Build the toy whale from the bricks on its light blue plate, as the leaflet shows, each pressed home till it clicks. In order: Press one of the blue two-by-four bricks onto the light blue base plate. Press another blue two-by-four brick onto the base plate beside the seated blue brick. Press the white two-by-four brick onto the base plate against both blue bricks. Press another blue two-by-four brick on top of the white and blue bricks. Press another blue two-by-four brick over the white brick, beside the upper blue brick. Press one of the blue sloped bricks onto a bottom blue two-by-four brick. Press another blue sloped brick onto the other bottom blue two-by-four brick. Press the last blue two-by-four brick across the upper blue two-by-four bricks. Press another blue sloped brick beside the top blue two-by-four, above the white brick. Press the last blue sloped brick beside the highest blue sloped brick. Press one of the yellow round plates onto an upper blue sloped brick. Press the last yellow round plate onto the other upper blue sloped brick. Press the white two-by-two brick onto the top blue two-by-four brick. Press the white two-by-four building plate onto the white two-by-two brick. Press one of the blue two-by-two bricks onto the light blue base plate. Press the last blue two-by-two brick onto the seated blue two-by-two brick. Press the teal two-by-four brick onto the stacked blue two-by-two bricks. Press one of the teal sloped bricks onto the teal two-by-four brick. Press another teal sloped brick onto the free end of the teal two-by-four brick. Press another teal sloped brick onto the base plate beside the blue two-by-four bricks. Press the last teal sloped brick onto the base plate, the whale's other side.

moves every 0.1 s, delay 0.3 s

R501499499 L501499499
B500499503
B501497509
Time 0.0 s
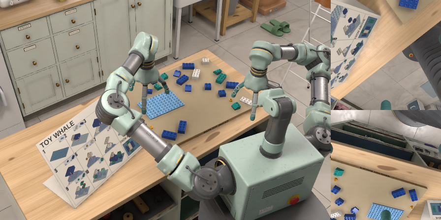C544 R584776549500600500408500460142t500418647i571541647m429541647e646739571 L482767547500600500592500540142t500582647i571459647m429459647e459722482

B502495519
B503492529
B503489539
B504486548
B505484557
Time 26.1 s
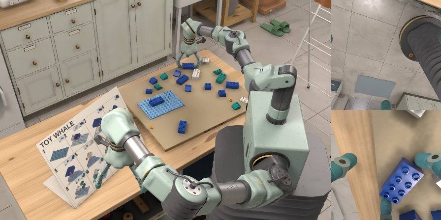C544 R528837696500599514501514401080t500452647i542524647m458524647e578766639 L466767451500600500509500600142t500582647i571459647m429459647e513722399

R502497499501500500500t500501500i498499500m502499500
Rt500504499i494497499m506497499
R501498499500500500500t500508499i488494498m512494498
Rt500510498i485492497m515492497
R500497498498500500500t500498500i498500500m502501500
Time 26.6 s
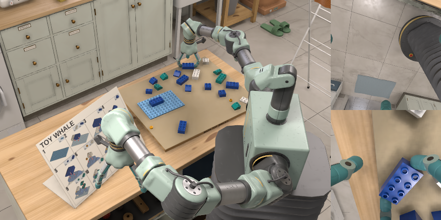C544 R528837697500599515501515401072t500457647i539522647m461522647e579766639 L466767451500600500509500600142t500582647i571459647m429459647e513722399

R501488498t500494501i498502500
R501476498499499500500i497504500m502504500
R501459498500497500500m503502500
R500448494500495501500i496501500m504501500
R493447480500493501500i496500500
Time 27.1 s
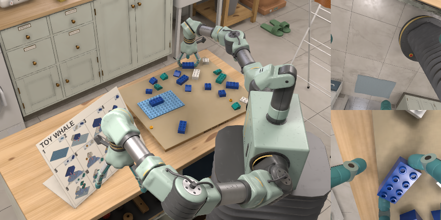C544 R528835697501599513501513401069t500460646i538520647m462520647e578765639 L466767451500600500509500600142t500582647i571459647m429459647e513722399

R484457462500491500500i495500500m505500500
R476476446500489500500
R471493437500488500500i494499499m506499499
R470505434500487500500
R469509432500487500500i494498499m507498499
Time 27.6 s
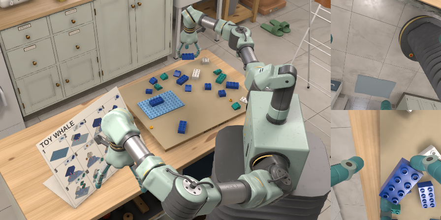C544 R525816689498599514510514401071t500459647i538522647m462522647e584761640 L466767451500600500509500600142t500582647i571459647m429459647e513722399

R470510432500486500500
R470509432499486500500i493498499m507498499
R470508432499486500500i493498499e476497496
R469508432499487500500m508498499e470496495
R469508432499487500500i492498499m508498499e466496494
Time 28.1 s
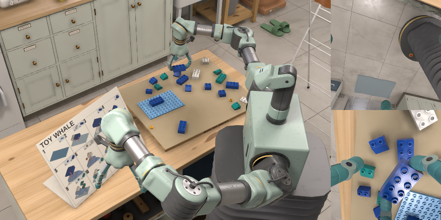C544 R511818660496599514530515406070t500459647i538522647m462522647e583762640 L466767451500600500509500600142t500582647i571459647m429459647e513722399

R470509433500488500500e463498492
R472509437499490500500i491498499m509497498
R475510444500492500500
R481511457499495501500i491497499
R487511469500497501500
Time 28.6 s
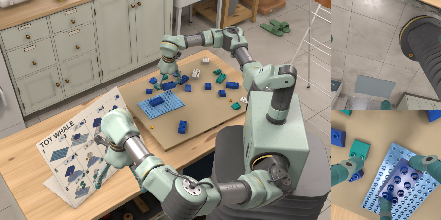C544 R497823631494599513548514413070t500459647i538521647m462521647e568760637 L466767451500600500509500600142t500582647i571459647m429459647e513722399

R494507483i490498499m509499499
Rm510499499
Ri489498498
hold
Ri489499498
